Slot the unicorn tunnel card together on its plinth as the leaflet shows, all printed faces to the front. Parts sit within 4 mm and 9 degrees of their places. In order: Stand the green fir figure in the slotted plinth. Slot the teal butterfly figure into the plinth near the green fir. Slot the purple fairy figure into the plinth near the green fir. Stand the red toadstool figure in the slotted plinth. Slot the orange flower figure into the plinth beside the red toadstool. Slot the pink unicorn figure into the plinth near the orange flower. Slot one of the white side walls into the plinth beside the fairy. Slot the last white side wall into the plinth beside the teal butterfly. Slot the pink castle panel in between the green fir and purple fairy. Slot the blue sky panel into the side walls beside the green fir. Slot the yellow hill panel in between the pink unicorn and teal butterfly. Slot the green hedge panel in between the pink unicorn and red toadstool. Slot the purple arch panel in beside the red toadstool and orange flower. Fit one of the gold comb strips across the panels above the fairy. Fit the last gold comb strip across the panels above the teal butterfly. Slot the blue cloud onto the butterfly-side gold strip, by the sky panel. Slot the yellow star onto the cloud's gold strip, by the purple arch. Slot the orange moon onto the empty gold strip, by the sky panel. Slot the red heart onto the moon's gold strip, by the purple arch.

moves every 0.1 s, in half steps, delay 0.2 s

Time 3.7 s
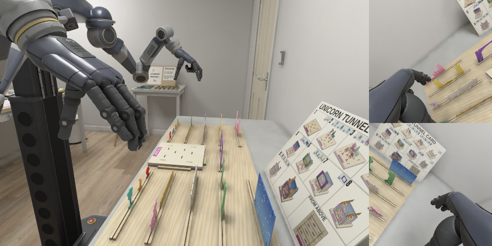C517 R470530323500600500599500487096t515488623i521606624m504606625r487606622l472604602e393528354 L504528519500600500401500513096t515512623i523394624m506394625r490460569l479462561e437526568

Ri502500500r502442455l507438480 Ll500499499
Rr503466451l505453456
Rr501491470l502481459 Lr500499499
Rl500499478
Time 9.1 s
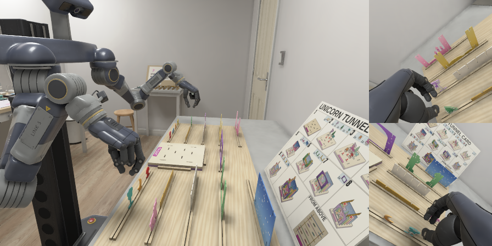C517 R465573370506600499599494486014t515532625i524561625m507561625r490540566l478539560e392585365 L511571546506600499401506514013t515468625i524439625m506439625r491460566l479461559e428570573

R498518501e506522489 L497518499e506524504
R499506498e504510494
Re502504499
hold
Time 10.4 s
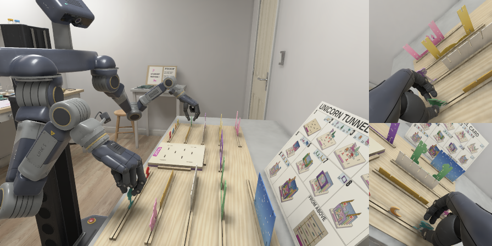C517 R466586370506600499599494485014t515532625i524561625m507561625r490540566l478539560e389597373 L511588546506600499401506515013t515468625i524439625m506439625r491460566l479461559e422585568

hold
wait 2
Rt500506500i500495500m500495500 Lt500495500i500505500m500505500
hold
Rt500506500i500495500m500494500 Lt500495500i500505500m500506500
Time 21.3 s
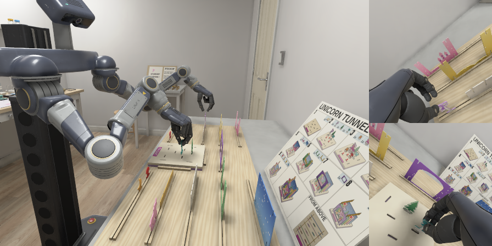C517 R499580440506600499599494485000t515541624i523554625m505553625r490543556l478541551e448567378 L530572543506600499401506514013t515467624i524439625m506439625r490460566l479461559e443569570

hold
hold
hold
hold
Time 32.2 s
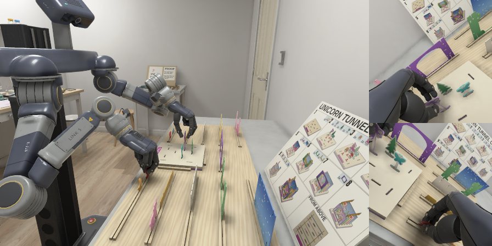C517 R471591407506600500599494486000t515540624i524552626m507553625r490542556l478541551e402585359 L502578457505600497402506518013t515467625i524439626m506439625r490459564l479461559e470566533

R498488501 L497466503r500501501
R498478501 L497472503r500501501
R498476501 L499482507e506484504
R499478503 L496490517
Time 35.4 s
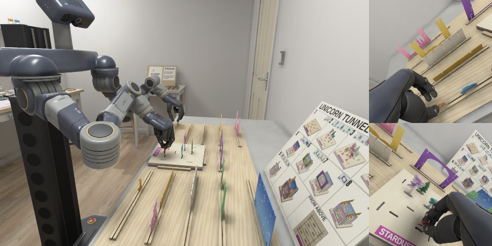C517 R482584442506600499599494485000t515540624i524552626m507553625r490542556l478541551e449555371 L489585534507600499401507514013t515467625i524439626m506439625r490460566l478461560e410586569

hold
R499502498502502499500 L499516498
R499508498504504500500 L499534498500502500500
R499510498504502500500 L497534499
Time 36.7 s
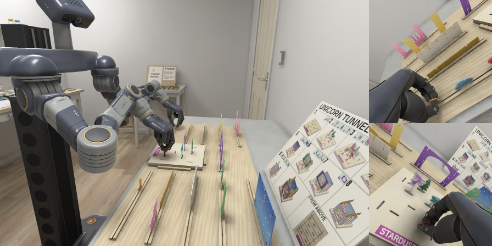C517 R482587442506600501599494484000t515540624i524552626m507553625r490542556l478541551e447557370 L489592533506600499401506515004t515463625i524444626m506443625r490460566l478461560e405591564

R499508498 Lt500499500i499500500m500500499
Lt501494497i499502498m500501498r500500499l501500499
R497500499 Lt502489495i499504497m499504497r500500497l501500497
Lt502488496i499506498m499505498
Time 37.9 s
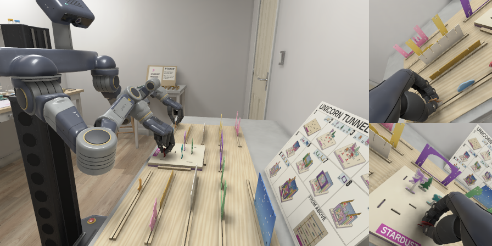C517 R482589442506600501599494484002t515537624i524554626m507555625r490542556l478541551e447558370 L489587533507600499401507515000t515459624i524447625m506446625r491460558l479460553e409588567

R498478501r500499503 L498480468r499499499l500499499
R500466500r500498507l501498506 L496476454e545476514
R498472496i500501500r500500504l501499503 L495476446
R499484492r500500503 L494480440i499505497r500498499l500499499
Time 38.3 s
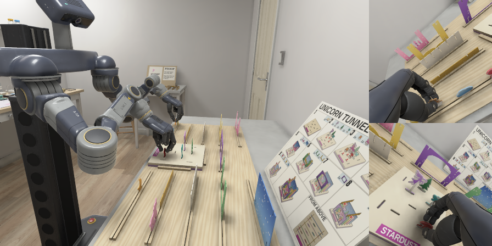C517 R482586442506600501599494484013t514533624i523561626m507561625r490542559l478540553e448556371 L489583528506600499401506515000t515459624i524447625m506446625r490459557l478459552e416585570

R500486478r500500502l500500502 L493484436
R498484460e476488463 L494488435
R498482434r500500502 L494490435
R498480412r500500502l500500502 L492490434e568476482
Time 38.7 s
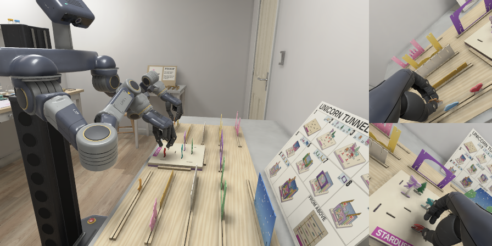C517 R482581438506600501599494484014t515533624i523561626m507561625r490541564l478539558e446555366 L488579513507600499401507514000t515459624i524447624m506446625r490457556l478458551e429581569

R498484403500498500500 L492492434e568468482
R500486402r500499501l501500501 L494494435e567452489
R498488403 L495496437498500501500e566438492
R498490403497500499500 L495496437e566432487
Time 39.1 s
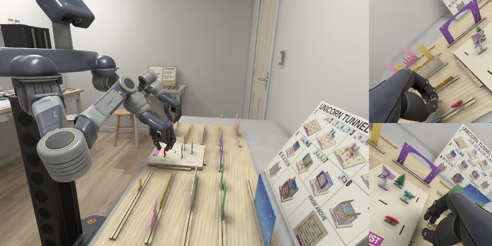C517 R482578420506600501599494485014t515533624i523561626m507561625r490541566l478539559e428555351 L487578500506600499401506515000t515459624i524447624m506446625r490457556l478458551e445573566

R498492403 L493498436e566434477
R500492402 L493500436500500500500e564438467
R500494402 L495500437e559448456
R498496403 L495502437e553452452
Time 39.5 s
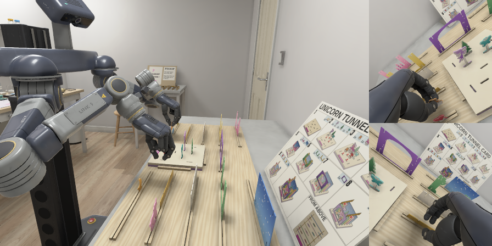C517 R483576395506600500599494485014t515533624i523561626m507561625r490540566l479539560e407557343 L486577484506600499401506514000t515459624i524447624m506446625r490457556l478458551e460558561

R499496405 L493506438e545466442
R499496405498498501500 L493508438e538486436
R499498405 L494512440e531498439
R499500405 L496516443e524504442
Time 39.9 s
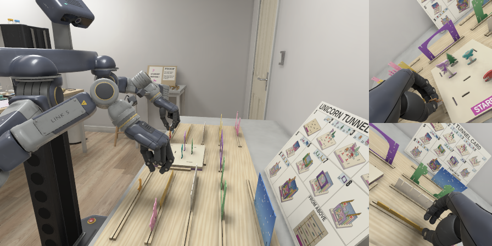C517 R483575376506600500599494485014t515533624i523561626m507561625r490540566l479539560e392559342 L485578472506600499401506514000t515459624i524447624m506446625r490457556l478458551e470551548

R499506409 L496518460e513508458
R498510418 L497518477e506506478
R498508449 L498512490
R499506481 L497510499
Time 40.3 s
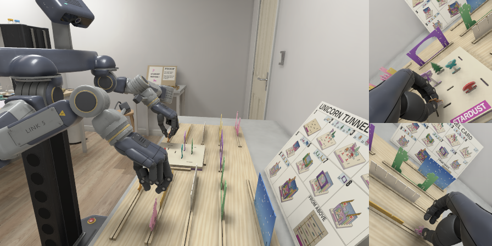C517 R483576355505600500599495486014t515533624i523561626m507561625r490540566l479539560e385560342 L485582461506600500401506514000t515459624i524447624m506446625r490457556l478458551e474552538

L498508501
R499500503 L499508503
R499500503
hold
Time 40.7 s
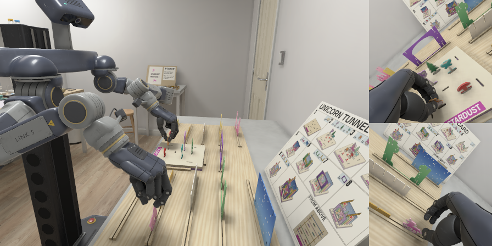C517 R483578350506600500599494486014t515533624i523561626m507561625r490540566l479539560e384561343 L484585460506600499401506514000t515459624i524447624m506446625r490457556l478458551e474553538

hold
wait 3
R500496504 L500500504
hold
hold
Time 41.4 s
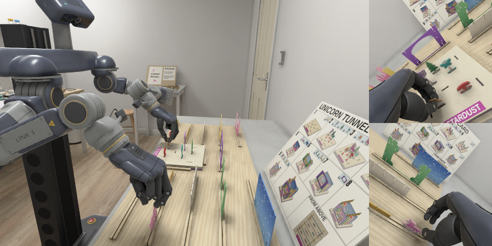C517 R483578350506600500599494486014t515533624i523561626m507561625r490540566l479539560e384561343 L485585460506600499401506514000t515459624i524447624m506446625r490457556l478458551e473553539

hold
R497522503 L498504501506496498500
R497544503499500498500 L497510499509494496500
R498548501 L497510499
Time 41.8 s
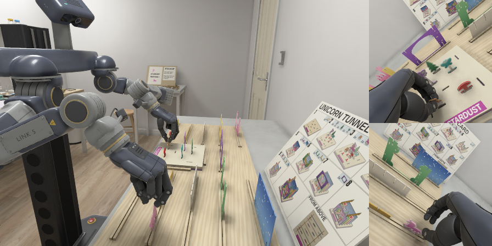C517 R483578350506600499599494486014t515533624i523561626m507561625r490540566l479539560e384562343 L485585460506600500401506514000t515459624i524447624m506446625r490457556l478458551e474553537

R498542501 L498508501
R499528503
R499514503
hold
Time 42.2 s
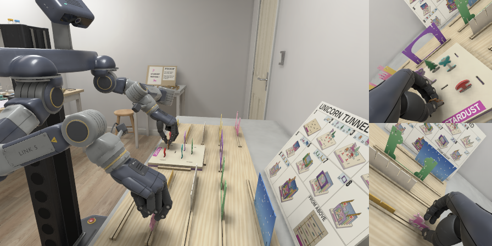C517 R483589350506600499599494486014t515533624i523561626m507561625r490540566l479539560e382568347 L484588460508600504401507512000t515459624i524447624m506446625r490457556l478458551e474553536

hold
hold
hold
Rt500505500i500495500m500495500 L499502503501500497500
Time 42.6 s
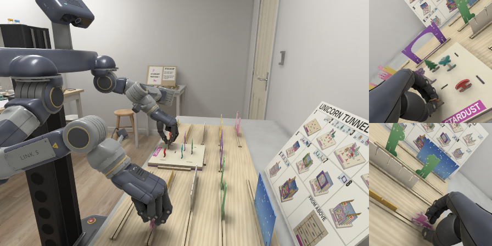C517 R483590350506600499599494486014t515533624i523561626m507561625r490540566l479539560e382569347 L485588460508600503401507512000t515459624i524447624m506446625r490457556l478458551e474553536

L498504501
Rt500505500i500494500m500495500 L498506501
Rt500505500i500494500m500495500 L499508503
Rt500505500i500494500m500495500 L499508503
Ri500497500m500498500 L498508501
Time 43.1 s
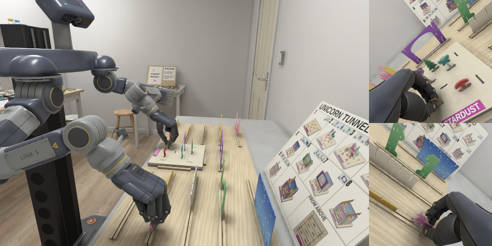C517 R483590350506600499599494486001t515538625i524554626m507555625r490540566l479539560e382569347 L485589460509600504401508512000t515459624i524447624m506446625r490457556l478458551e474554536

Rt501505497i499497498m499498498
Rt501510495i498495497m499496497r500500497l500500498
Rt502513495i498494497m499495497
Rr500500497l501500497
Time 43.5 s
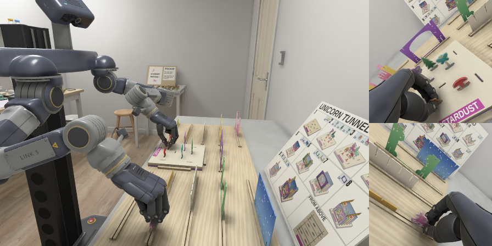C517 R483590350506600499599494486000t515539624i524553626m506553625r490540566l479539559e382569347 L485590460509600504401508512000t515459624i524447624m506446625r490457556l478458551e474555536

Rr500500497 Lt501492498i499504499m500504498
Rl501500498 Lt500497499i500501499m500501499
Rr500500497l500500498 Lt500501500i500499500m500499500
Lt500502500i500498500m500498500
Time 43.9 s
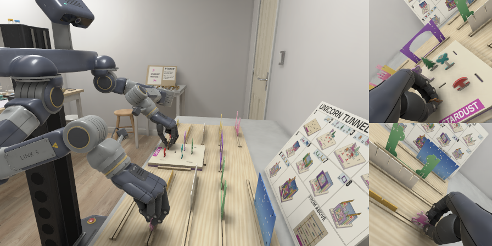C517 R483590350506600499599494486000t515540624i523553625m506553625r491540561l480539555e382569347 L485590460509600504401508512000t515460624i524446624m506446625r490457556l478458551e474555536

Rr500500497l500500498 Lt500503500i500497500m500497500
Lt500504500i500496500m500496500
Rt501511496r499501498l500501498 Lm500496500r500501502l500501501
Lt500503500i500497500m500497500r500502504l501502503
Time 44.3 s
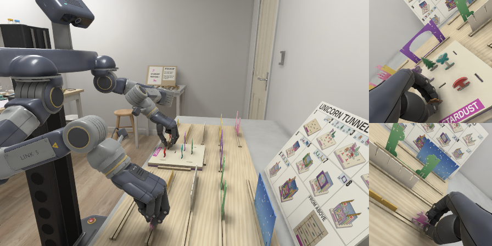C517 R483590350506600499599494486000t515540624i523553625m506553625r491540558l479539553e382569347 L485590460509600504401508512005t515463624i524443624m506443625r490457556l478458551e474555536

R497496503 Lt500503501i500498501r500501503l501502506
R497480503r500501499l500501499 L499496503i500498501r500501506l500500504
R499466503e507474486 L497490503l500501502
R500470504 L497478503m500499501r500501505l500500502
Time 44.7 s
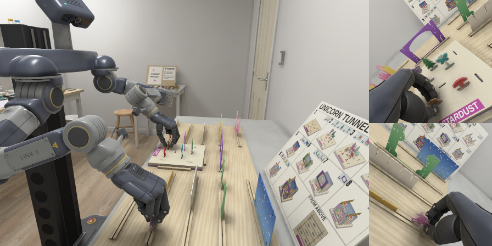C517 R483588350506600499599493486000t514540624i523553625m506553625r490541557l478541552e382568346 L485590460509600504401508512012t514467625i524440625m506440625r490459561l478460556e474555536

R498478512r500502499l500501499 L498468501r500500502e507480495
R500476537 L499472503r500500502e507472495
R506472565 L503480507l500500501e505472507
R506476586 L513482521e499468524
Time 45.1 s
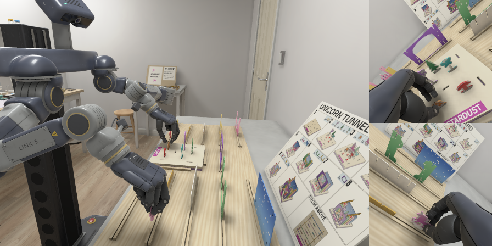C517 R483582356506600499599494486000t514540624i523553625m506553625r490543556l478542551e383564344 L485584460509600504401508512013t514467625i524440625m507439626r490460566l478460558e475551535

R508480601 L524480537e491474551
R507484605 L538480560498500501500l501500501e475488574
R508488607 L551482576e461496592
R508492607 L556484583498502501500l501501501e450500593
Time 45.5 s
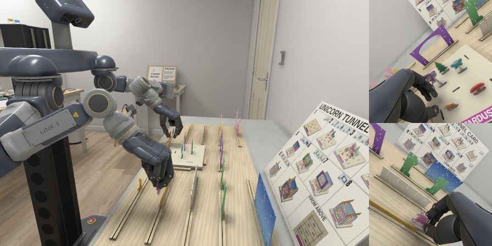C517 R485578378507600499599493486000t514540624i523553625m506553625r490543556l478542551e394561343 L492580470508600504401508512013t514467625i524440625m507439626r490460566l479460559e473546545

R507494605 L558486582496502502500e444504589
R507496605 L558490582e443518572
R507498605 L556492583498500501500e445526556
R507500605 L556494583e449514550
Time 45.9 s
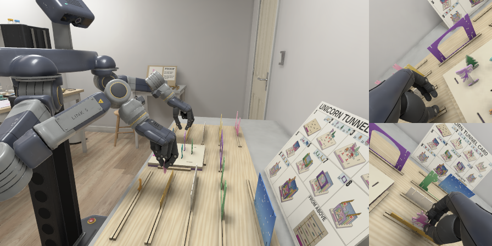C517 R488577401506600499599493486000t514540624i523553625m506553625r490543556l478542551e413558345 L505578488507600502401507513013t514467625i524440625m507439626r490460566l479461560e461547564

R507500605 L558496582498500501500e453506544
R507502605 L558496582498502501500e458506535
R507504604 L556500581e465506525
R507506604 L554508577497500499500e469510519
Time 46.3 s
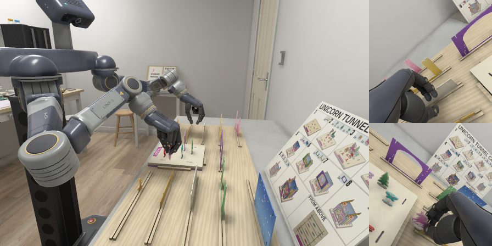C517 R489578422506600499599494486000t514540624i523553625m506553625r490543556l478542551e435554356 L517577504506600501401506514013t514467625i524440625m507439626r490460566l479461560e450549574

R506510602 L548510569497500499500
R504516592 L529510542
R504518576 L509506516
R503512542 L500502500
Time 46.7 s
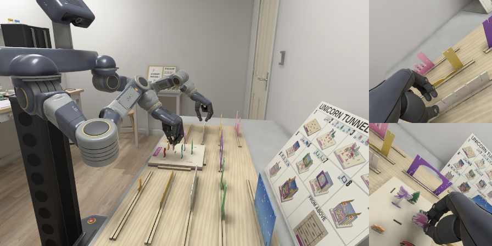C517 R491581446506600499599494486000t514540624i523553625m506553625r490543556l478542551e452553374 L527579519506600499401506514013t514467625i524440625m507439626r490460566l479461560e445551577

R499508513 L499502498
R497506499
R498506496 L497498497
Re499496498
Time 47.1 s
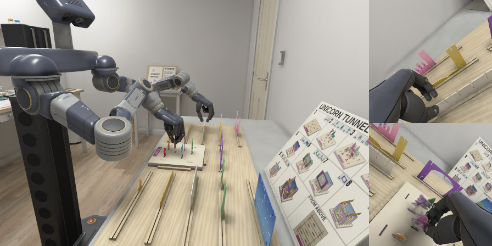C517 R492583450506600499599494486000t514540624i523553625m506553625r490543556l478542551e454554379 L527580519506600499401506514013t514467625i524440625m507439626r490460566l479461560e445552577

R497500499
hold
hold
hold
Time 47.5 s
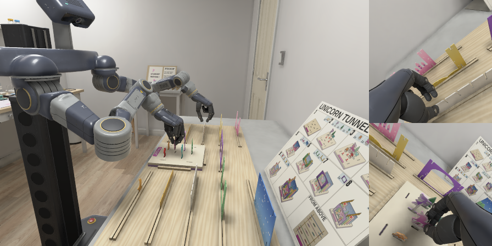C517 R492583450506600499599494486000t514540624i523553625m506553625r490543556l478542551e454554379 L527580519506600499401506514013t514467625i524440625m507439626r490460566l479461560e445552577

hold
R497500497
L498498496
R498500496
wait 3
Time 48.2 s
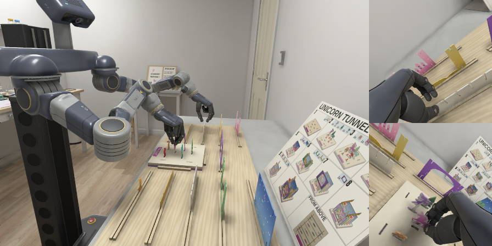C517 R492583450506600499599494486000t514540624i523553625m506553625r490543556l478542551e454554378 L527580518506600499401506514013t514467625i524440625m507439626r490460566l479461560e445552577

R498504501500502500500 L497514499
R498508501499504498500 L497528499
R497510499t500511496i499493497 L497528499
R497508499 L497520499
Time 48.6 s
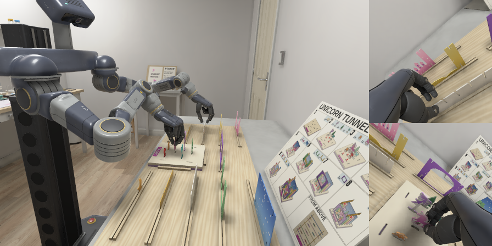C517 R492585450507600499598493484000t514540624i523553625m506553625r490543556l478542551e454554379 L527584518506600499401506514013t514467625i524440625m507439626r490460566l479461560e444554577

L497510499
hold
hold
R499500498497506499500 Lt501494500i500504500m500505500
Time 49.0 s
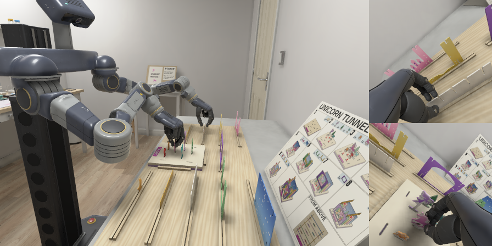C517 R492585450507600499598493484000t514540624i524552625m506554625r490543556l478542551e454555379 L527586518506600499401506514013t514467625i524440625m507439626r490460566l479461560e444556576

R500500500496512500500 Lt501493500i500505500m500506500
R498502501497510499500 Lt500493500i500506500m500506500
Lt500494500i500506500m500506500
R497506499 Lt500497499i499503500m500502499
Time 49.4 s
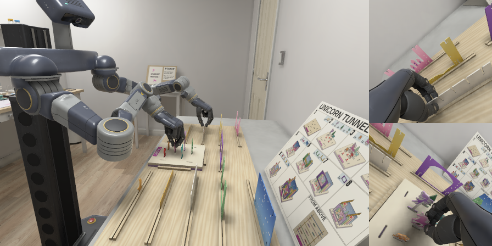C517 R492586450507600496597492478000t514540624i524552625m506554625r490543556l478542551e455555381 L527586518506600499401506514002t515461625i524444626m507444626r490460566l479461560e444556576

R497510499 Lt501493497i499502498m499503498r500500499l500500499
R497508499 Lt501487495i498504498m499504497r500500497l500500498
R499506498 Lt502485495i499505498m499506497l501500497
Lt501487495i499506498m500506497r500500497
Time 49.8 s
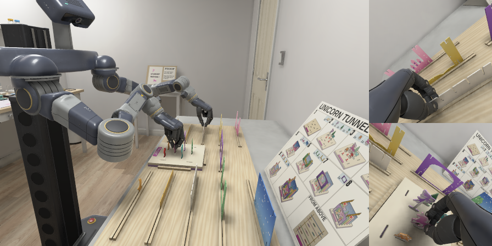C517 R492588450508600496597492478000t514540624i524552625m506554625r490543556l478542551e455556381 L527586518506600499401506514000t515459624i523446625m506446625r490460564l479461558e444556576

Lr500500497l501500497
Lr500500497
R497500499 Lr500500497l500500498
Rt501508497i499496498m500496498 L497496499r500500497l500500498
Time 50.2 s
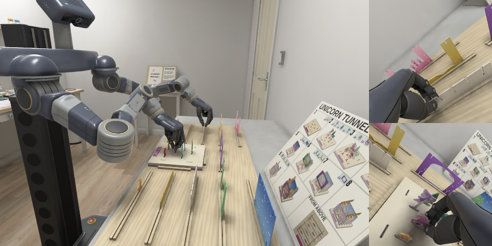C517 R492588450508600496597492478000t514540624i524552625m506554625r490543556l478542551e455556381 L527586518506600499401506514000t515458624i524446625m507446625r491460561l480461555e444556576

Rt500503499i500499499m500499499 L497482499e505484502
Rt500499500i500501500m500501500 L497466499500502500500r500499498l500499498
Rt500498500i500502500m500502500 L498470496500504500500
Rt500497500i500503500m500503500 L497482493500508500500
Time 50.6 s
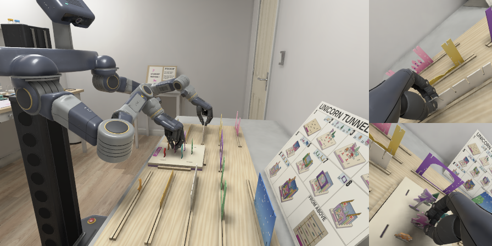C517 R492588450508600496597492478000t514539624i524553625m506555625r490543556l478542551e455556381 L527583518506600499401506514000t515458624i524446625m507446625r491460558l479461553e444553577

R497496499t500496500i500504500m500504500 L492484482500520500500r499499499l500499499
R497490499t501495500i500506500m500505500r500498504l500498503 L489480468500530500500
R497478499r500499504l500499503 L487480460500534500500
R499464498r500498507l501498506e509476501 L486482456500536500500r500499499l500499499
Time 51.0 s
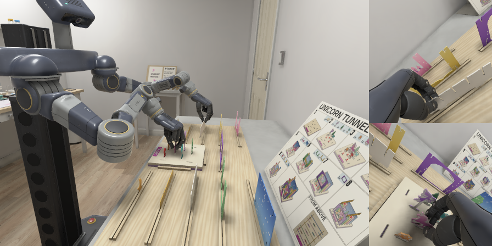C517 R492587450507600496597492478010t514534624i524559625m506560625r490541558l478541552e455556381 L526578513506600498405506531000t515458624i524446625m507446625r490459557l479459551e445552577

R499454498l501499504e512468502 L484484457500536500500
R498452496r500500504l500500503e510462498 L484486457500536500500
R498466494r500500502l500500502e506464493 L485488454498536501500
R500482485r500500502e497474484 L485488454498536501500
